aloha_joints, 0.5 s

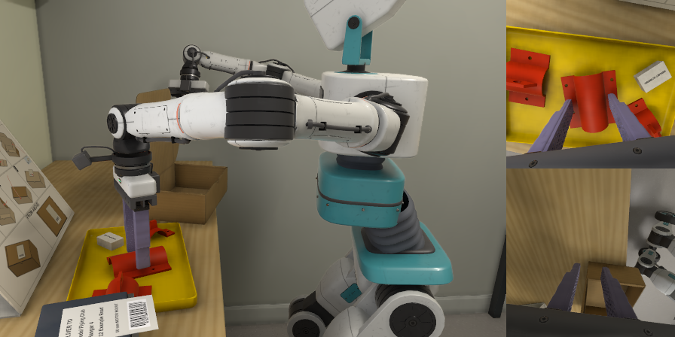R joints 103 41 -92 56 -64 95 -72, 579 -278 968, 0 37 -93, -100 1 1, 38. L joints 105 55 -112 94 -82 80 -104, 486 320 831, 0 -1 -100, 63 -78 0, 63. Torso joints 269. Base. Camera 181 967 1201, 12 -95 -27, -99 -14 3
[1.836, 0.961, -1.947, 1.649, -1.423, 1.401, -1.818, 0.49, 1.803, 0.718, -1.609, 0.972, -1.119, 1.660, -1.253, 0.29, 0.269, 0.000, 0.000, 0.000]

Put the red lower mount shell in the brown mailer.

[1.814, 0.957, -1.952, 1.646, -1.438, 1.380, -1.825, 0.45, 1.803, 0.717, -1.609, 0.970, -1.119, 1.661, -1.254, 0.29, 0.269, 0.000, 0.000, 0.000]
